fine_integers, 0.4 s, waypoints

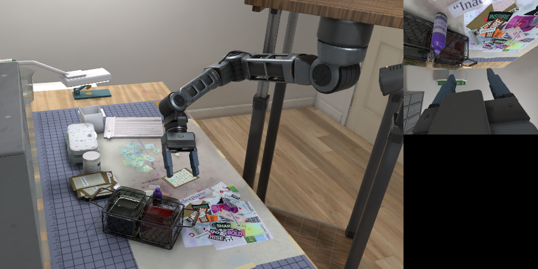R 617 -346 155, 61 48 -63, -70 70 -14, 74. Camera 1564 50 850, -82 -30 -48, -38 92 8
61651,-34561,15513,-9448,20599,2586,7353

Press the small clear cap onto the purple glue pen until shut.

62991,-35651,14973,-9477,20639,2606,2503
